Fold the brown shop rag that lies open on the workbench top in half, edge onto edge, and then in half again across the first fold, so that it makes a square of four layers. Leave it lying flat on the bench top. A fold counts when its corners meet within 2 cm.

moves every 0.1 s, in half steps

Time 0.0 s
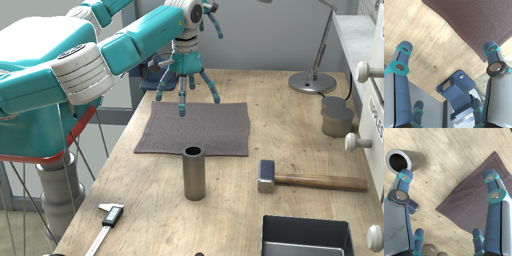C530 R493621501500600500515500599126t500427623i572500623m500572623r428500623e446578446 L501617609500600500484500401126t500573623i573500623m500427623r427500623e459576667

R498498499t500501500i499500500m500499500r501500500 L498498499t500499500i499500500m500501500r501500500
R490500506500490500500t500509500i491500500m500491500r509500500 L489502495t500491500i491500500m500509500r509500500
R477506517500476500500t500512500i488500500m500488500r512500500 L476508489t500488500i488500500m500512500r512500500
R467510524500466500500t500511500i489500500m500489500r511500500 L467514485500498500500t500489500i489500500m500511500r511500500
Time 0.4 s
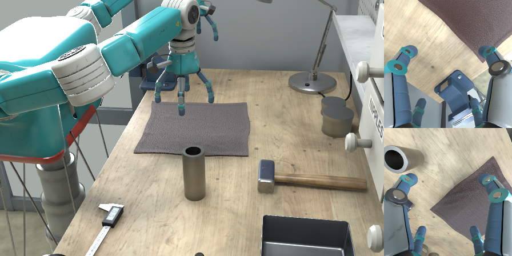C530 R490622503499600500504500600112t500437624i563500624m500563624r437500624e446579446 L498618607500600500484500401113t500563623i563500624m500437624r437500624e459576667

R466510526500464500500t500508499i490500499m500490499r510500499 L463518484t500491500i489500500m500511500r511500500
R467514524500464500500t500506500i490500500m500490500r510500500 L463520484t500494500i489500500m500511500r511500500
R465516524500464500500t500505500i489500500m500489500r511500500 L463520482t500495500i489500500m500511500r511500500
R465518524500464500500t500506500i488500500m500488500r512500500 L463522482500498500500t500495500i489500500m500511500r511500500
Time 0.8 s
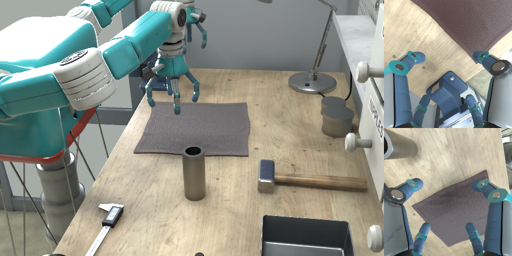C530 R484625508500600500480500598096t500444623i553500623m500553623r447500623e447581446 L491623604500600500485500401095t500556624i553500623m500447624r447500623e458577668

R464520526500464500500t500507500i489500500m500489500r511500500 L461524483t500494500i489500500m500511500r511500500
R462524525500464500500t500508500i489500500m500489500r511500500e504508501 L460528485t500493500i489500500m500511500r511500500
R463524523500466500500t500508500i488500500m500488500r512500500 L463528484t500492500i488500500m500512500r512500500
R463526523500464500500t500508500i488500500m500488500r512500500 L461532483500498500500t500491500i488500500m500512500r512500500
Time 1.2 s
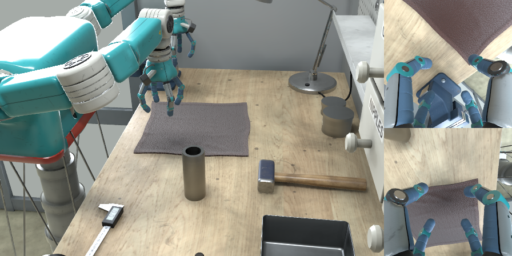C530 R476631514500600500452500588071t500454623i538500624m500538624r462500624e448583446 L482630600500600500486500401072t500547624i539500624m500461624r461500624e459578668

R463530523500464500500t500508500i488500500m500488500r512500500 L462534486t500491500i488500500m500512500r512500500
R461532521500464500500t500511500i487500500m500487500r513500500 L462536488t500489500i487500500m500513500r513500500
R462534519500466500500t500512500i492500500m500492500r508500500 L461538490500498500500t500488500i492500500m500508500r508500500
R462538517500466500500t500512500i494500500m500494500r506500500 L463540492t500487500i494500500m500506500r506500500
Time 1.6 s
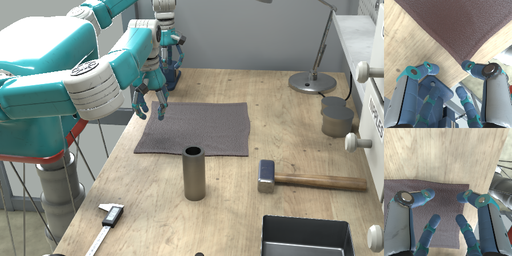C530 R468639518500600500430500572046t500466623i526500624m500526624r474500624e450587447 L474638597500600500487500401047t500534624i526500624m500474624r474500624e460580668

R463542515500464500500t500513500i496500500m500496500r504500500 L462542494t500487499i496500499m500504499r504500499e504508499
R466542512500464500500t500504498i491500497m500491497r509500497 L464544495t500495498i490500497m500510497r510500497e507508498
R469540508500464500500t500513495i478500490m500478490r522500490 L469542494500498500500t500487495i477500490m500523490r523500490
R473538507500464500500t500504499i495500498m500495498r505500498 L472540497t500496499i495500498m500505498r505500498
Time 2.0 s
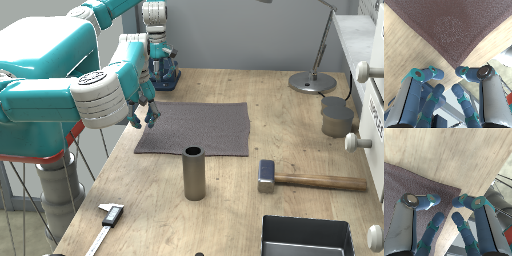C530 R461648520500600500413500550022t500478621i513500619m500513619r487500619e452593448 L467648596500600500488500401021t500521621i513500619m500487619r487500619e462582667

R478538506500464500500t500512496i488500494m500488494r512500494 L478538498t500488496i487500494m500513494r513500494
R480534505500464500500t500497503i512500505m500512505r488500505e504516501 L480536499t500503503i512500505m500488505r488500505
R482532504500464500500i510500504m500510504r490500504 L482532499500498500500
R486526505500464500500t500494503 L484528500
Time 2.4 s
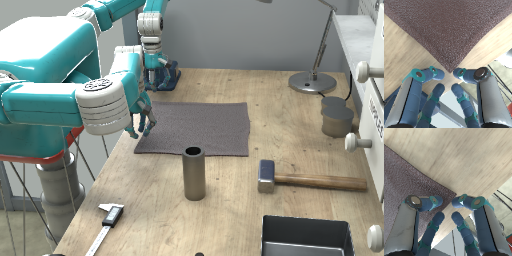C530 R457656521500600500403500525027t500478623i519500622m500519622r481500622e453597449 L463656596500600500489500401026t500521623i519500622m500481622r481500622e464586666

R486524505500464500500 L487524501
R491516502500474500500 L491516502
R496506499
hold
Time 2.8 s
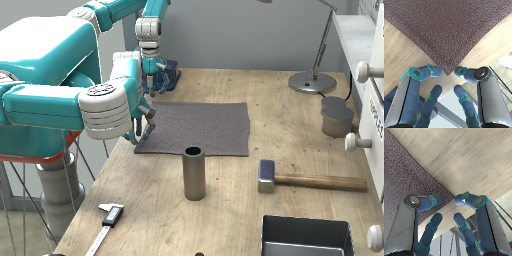C530 R455659522500600500401500510031t500477623i522500623m500522623r478500623e453600449 L462659596500600500489500401031t500523623i522500623m500478623r478500623e465588666

R498498499 L498498499
hold
hold
hold
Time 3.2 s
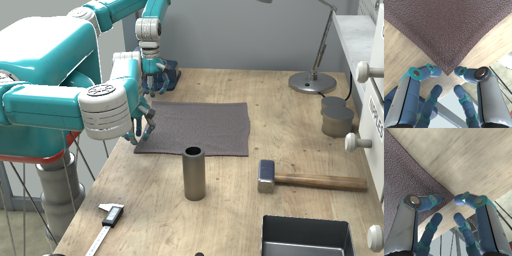C530 R455659522500600500401500510031t500477623i522500623m500522623r478500623e453600449 L462659596500600500489500401031t500523623i522500623m500478623r478500623e465588666

R498494501 L498496501
hold
hold
L500496500
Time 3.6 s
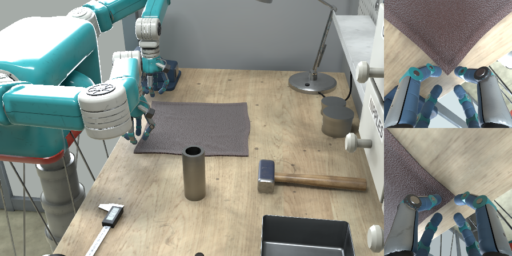C530 R455659522500600500401500510031t500477623i522500623m500522623r478500623e453600449 L462659596499600500489500401031t500523623i522500623m500478623r478500623e465588666

hold
R498502499 L500502500e503514505
R498516499 L498516499e509548505
R498530501 L498530499e512566507
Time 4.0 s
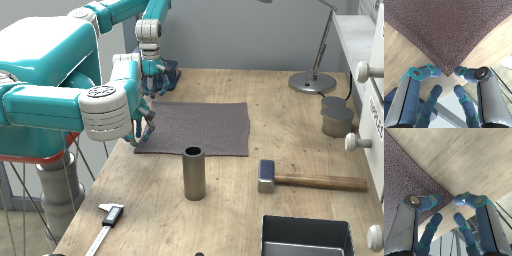C530 R455662522500600500401500510031t500477623i522500623m500522623r478500623e454601449 L462662596499600500489500401031t500523623i522500623m500478623r478500623e466592667

R499536502 L498536501e509556505
R499532502 L498532501e505530497
R498526499 L496526499e505520497
R498518499 L498516499
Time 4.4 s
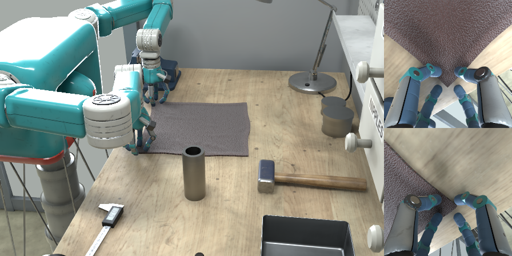C530 R455668522500600500401500510031t500477623i522500623m500522623r478500623e454606449 L462668596499600500489500401031t500522623i522500623m500478623r478500623e467601667

L500508500
R498502499
Rr499500501 L498504501500500500500
Lt500502501
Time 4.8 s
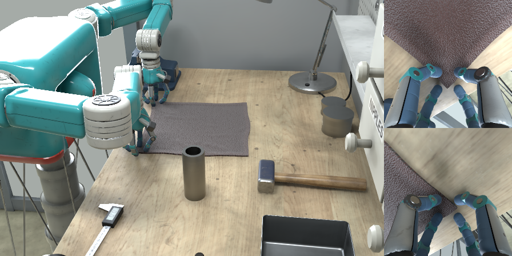C530 R455669522500600500401500510031t500477623i522500623m500522623r478500622e454606449 L462668596500600500489500401030t500521623i522500622m500478623r478500623e467601667

Rr498500501 Li502500501
Rt500504501i496500501m500496501r503500501 Lt500497501i497500501m500504500r504500500
R500502500i496500500m500496500 L500504500t500494498i491500497m500511496r510500496
R500504500t500505500i495500500m500495500r504500500 Lt500482491i475500487m500526486r526500486
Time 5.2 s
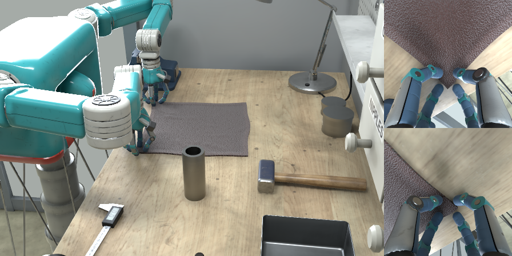C530 R455669522500600500401500510027t500479624i520500623m500520623r479500623e454606449 L462668596501600499489499401025t500520623i520500623m500481623r481500623e467601667

R501506502t500506500i494500500m500494500r505500500 L500504500t500473482i464500473m500536473r536500473
Rt500506500i495500500m500495500r510500500 L500502500t500476484i469500476m500530476r530500476
R500504500t500505500i495500500m500495500r510500500 L500500500i475500480m500525481r525500481
R501504498t500505500i494500500m500494500r499500500 L502498501t500481487
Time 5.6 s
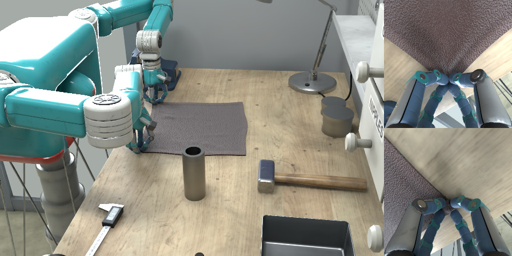C530 R456669523501600501401500510014t500486623i514500623m500514623r484500624e454606450 L462669595500600500489500401005t500511619i508500618m500493617r492500617e468602666

R501506498t500505500i494500500m500494500 L502498499i475500480
R501506498t500505500i494500500m500494500 Lm500525480r525500480
Rt500506500i494500499m500493499 L501500498t500480486i474500479m500525479r526500479
R500506500t500500499i493500499m500493499 L501500498
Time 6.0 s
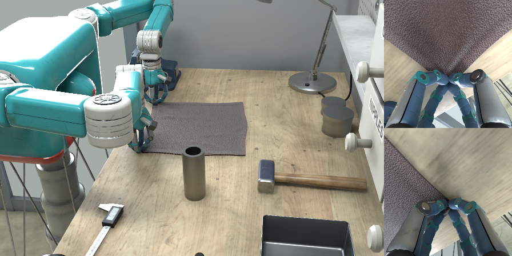C530 R456669523501600500401501510006t500490624i511500625m500509624r482500623e454606450 L462669595500600500489500401004t500511619i508500618m500493618r492500618e468602666

R500506500i492500499m500493499
R500504500i496500499m500491501 L502496499m500526479
R509492498i497500498m500491500 L511486499
R518482494i494500497m500491499r501500500 L519476499i474500478m500526478
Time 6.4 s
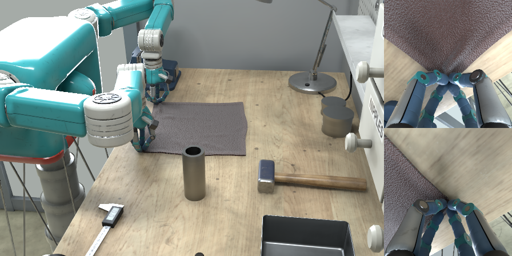C530 R457668523500600500401500510003t500488623i508500625m500505627r481500623e454606450 L464667595500600500489500401004t500511619i508500618m500493618r493500618e468601666

R527470493t500513493i478500486m500479483r518500491 L527466499r526500478
R531460492t500523485i465500472m500467466r532500479 L534460497t500480486
R539456492t500526480i460500460m500463454r535500471 L542458497
R548456490t500522482m500464458r526500477 L551456495
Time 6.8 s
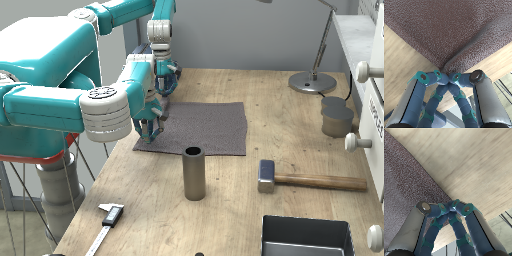C530 R466660521500600500401500510000t500496619i506500623m500502623r493500618e454602449 L472659594500600500489500401004t500510619i508500618m500493618r493500618e467597666

R559456489t500498504i493500502m500496501r495500506 L562456492i473500478
R567458489i494500502m500497502r495500506 L569460489
R575464489t500499503i496500499m500500499r496500505 L578464488r527500478e515488475
R582472489t500504500i494500495m500498496r502500501 L582472487t500479485i473500477e518492470
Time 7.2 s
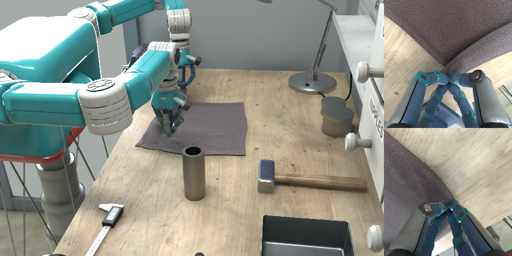C530 R479653519500600500401500511000t500493624i508500628m500504627r488500623e454598450 L486652592500600500489500401004t500510620i508500618m500493618r492500618e469594662

R582486489r505500500 L580486486e521502466
R552496493 L552496491m500527477r527500477e514506479
R515498498r506500500 Le504502493
Rr507500499 L498498501
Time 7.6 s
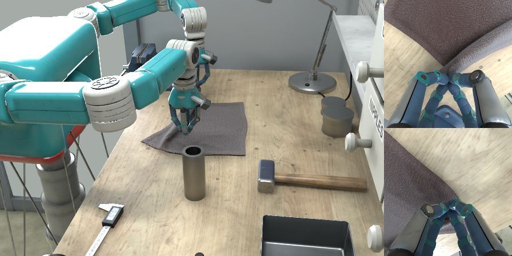C530 R490652517500600500401500510000t500495624i509500626m500506625r491500625e455598453 L498651590500600500489500401004t500510620i508500619m500493618r493500618e472595658

Rt500505497i488500494m500491495r508500496
hold
Ri489500494
Ri489500494 L498496499
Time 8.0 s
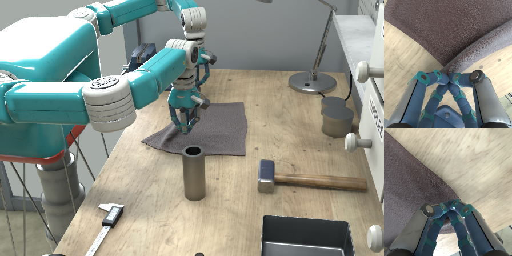C530 R490651517500600500401500510000t500495623i508500626m500506625r491500624e455598453 L498651590500600500489500401004t500510620i508500619m500493618r493500618e472595658

hold
R486498507500506500500t500502498i493500495m500494496r504500497
R468498518500518500500t500493499i503500497m500504498r496500498
R453498527500524500500t500484500i513500498m500514499r488500499
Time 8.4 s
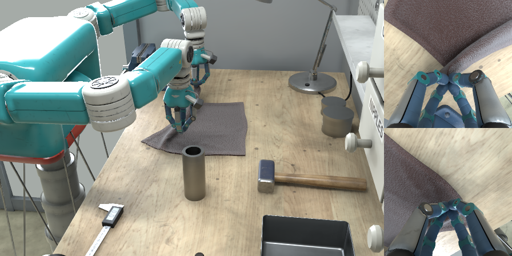C530 R486652519500600500402500519001t500493622i510500624m500507623r490500623e455598453 L498651590500600500489500401004t500510620i508500619m500493618r493500618e472594658

R448500532500526500500t500483500i515500498m500517499r487500499
R444504533500526500500r489500501
R441506534500528500500i507500500
R441510534500528500500
